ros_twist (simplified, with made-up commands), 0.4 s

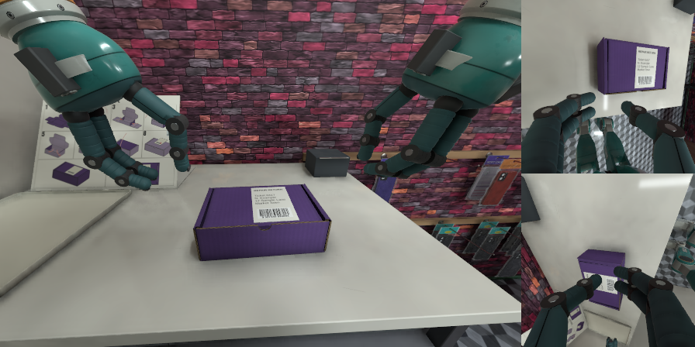R 442 -137 175, 28 31 -91, -93 -14 -34, 16, tips 0 -17 145, 12 16 146, -12 16 147. L 405 150 169, 21 -32 -92, 8 -94 34, 36, tips 0 27 146, 12 -26 146, -12 -26 147. Base. Camera 201 6 251, 92 6 -39, 7 -100 0

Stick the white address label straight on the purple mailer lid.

finished: true
